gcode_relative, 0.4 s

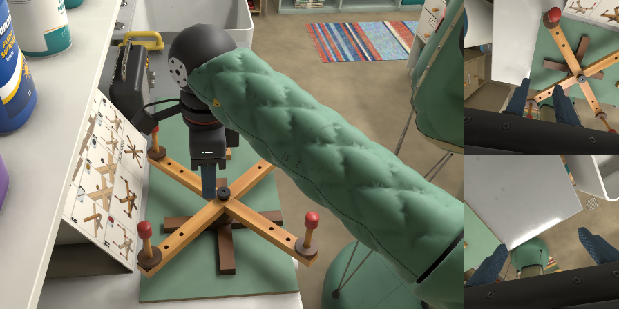R 733 -331 271, 0 0 -100, 0 -100 0, 110. L 547 553 292, 0 0 -100, 31 -95 0, 36. Camera 399 1017 769, 17 -73 -66, -97 -24 1

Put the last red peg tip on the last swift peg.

M2
